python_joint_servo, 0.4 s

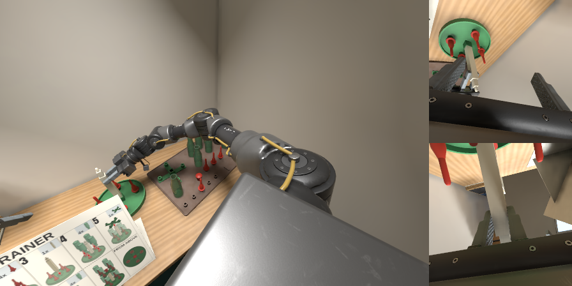R joints 73 34 -96 70 -14 28 66, 684 -106 185, 28 87 -40, -95 31 0, 23. L joints 115 22 -125 92 -34 4 80, 674 103 315, 44 -37 -82, 90 17 40, 110. Torso joints 856. Base. Head -55 41. Camera 98 -69 709, 43 -61 -66, -82 -58 0
right.servo_j([1.273, 0.586, -1.669, 1.228, -0.240, 0.491, 1.143])
right.gripper.move(0.023)
left.servo_j([2.011, 0.377, -2.177, 1.605, -0.594, 0.064, 1.403])
left.gripper.move(0.110)
torso.move(0.856)
base.move(0.000, 0.000, 0.000)
head.move(-0.958, 0.721)

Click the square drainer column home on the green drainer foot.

right.servo_j([1.257, 0.570, -1.682, 1.192, -0.221, 0.509, 1.136])
right.gripper.move(0.000)
left.servo_j([2.006, 0.373, -2.178, 1.591, -0.592, 0.072, 1.398])
head.move(-0.956, 0.721)
